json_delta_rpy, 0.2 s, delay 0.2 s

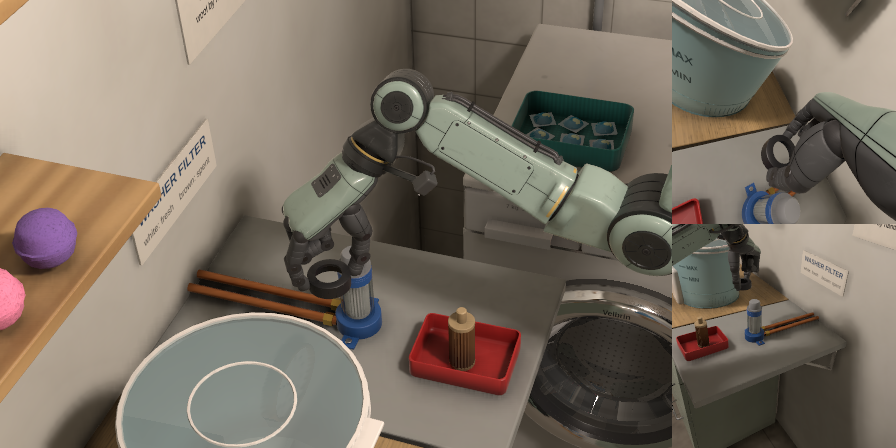R 681 70 178, 1 0 -100, 76 66 1, 34, tips 19 21 148, 19 92 150, 8 54 76, -13 52 67. Base. Camera 191 1058 1198, 33 -69 -65, -93 -37 -8

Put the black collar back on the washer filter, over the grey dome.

{"arm": {"position": {"x": 0.1, "y": -11.4, "z": -0.2}, "rotation": {"roll": -0.1, "pitch": -0.2, "yaw": 8.1}, "grip": 0.16}}
